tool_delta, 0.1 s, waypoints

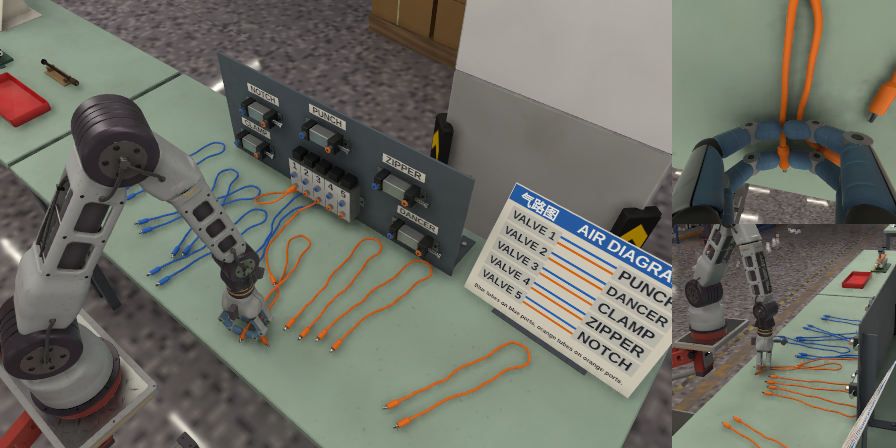R -232 1089 646, -3 100 -8, 93 0 -36, 1, tips 18 -9 129, 18 7 128, -18 11 130, -18 -12 130. Base. Camera 1089, -2 74 67, 100 2 0

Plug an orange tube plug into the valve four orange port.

R500499500500500500499t500507496i500490495m500485492r500516491 B501500500
